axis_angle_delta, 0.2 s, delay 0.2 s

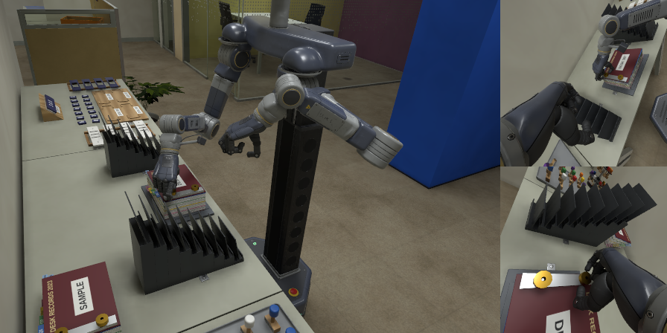R 445 84 94, 0 -1 -100, 51 86 -1, 21, tips 17 22 107, 17 71 108, 7 44 73, -10 39 64, -21 39 59. L 312 293 317, 0 -1 -100, -81 59 -1, 23, tips 17 -20 106, 17 -73 108, 6 -43 74, -10 -40 66, -21 -39 60. Base. Camera 745 1070 795, -45 -74 -49, -87 48 6

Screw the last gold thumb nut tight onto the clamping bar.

right position: -0.1 0.1 0.0; rotation: 0.01 0.01 1.00 51.8; gripper: 2.0; thumb: 0.0 0.0 0.0; index: 0.0 0.0 0.0; middle: 0.0 0.0 0.0; ring: 0.0 0.0 0.1; little: 0.0 0.0 0.1
left position: 0.0 0.0 0.0; rotation: 0.94 0.29 -0.19 0.1; gripper: 2.3; thumb: -0.1 0.0 0.0; index: 0.0 0.0 0.0; middle: 0.0 0.0 -0.1; ring: 0.0 0.0 0.0; little: 0.0 0.0 0.0
base: 0.0 0.0 0.0
